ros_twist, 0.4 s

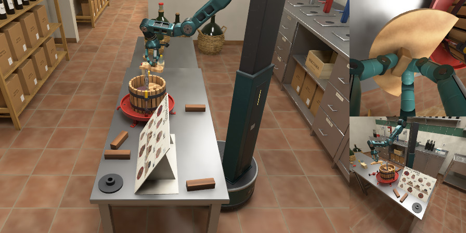R 480 233 219, -17 22 -96, -11 97 24, 8, tips 0 -24 152, 5 3 152, -6 3 151. Base. Camera -793 1388 982, 56 -61 -57, -72 -69 2

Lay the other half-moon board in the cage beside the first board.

twist: {linear: {x: -0.010, y: 0.149, z: 0.148}, angular: {x: 0.06, y: 0.02, z: 1.17}}
gripper: {position: 0.010}
thumb: {thumb_x: 0.000, thumb_y: 0.000, thumb_z: 0.000}
index: {index_x: 0.000, index_y: 0.000, index_z: 0.000}
middle: {middle_x: 0.000, middle_y: 0.000, middle_z: 0.000}
cmd_vel: {linear: {x: 0.000, y: 0.000}, angular: {z: 0.000}}
